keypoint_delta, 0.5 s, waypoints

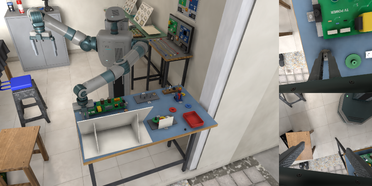R -651 670 1330, 0 100 0, 100 0 -5, 128. L -334 997 983, 0 100 0, 94 0 35, 13. Base. Camera 1013, 2 60 80, 100 -3 0

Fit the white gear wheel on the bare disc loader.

R500500500500500499500500499 L527436519486500494511500504 B500500500
